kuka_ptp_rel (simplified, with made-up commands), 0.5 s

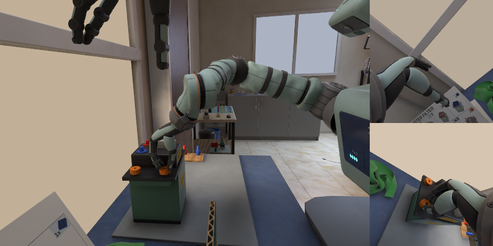R joints 120 35 -89 91 109 -105 136, 561 -1 196, -2 0 -100, 93 -36 -2, 14, tips 13 26 105, 20 53 105, 6 52 104. L joints 145 86 -94 108 -120 84 -149, 537 240 445, 34 0 -94, -94 0 -34, 81, tips 13 10 103, 18 -89 104, 3 -90 105. Torso joints 181. Base. Camera 426 501 413, 15 -96 -22, -99 -15 -4

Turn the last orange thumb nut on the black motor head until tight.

R: PTP_REL {A1 -8.43, A2 8.14, A3 10.84, A4 7.99, A5 -12.60, A6 10.90, A7 -29.16}
R: GRIP(14.2)
L: PTP_REL {A1 0.11, A2 -0.05, A3 0.02, A4 0.13, A5 -0.08, A6 0.15, A7 0.10}
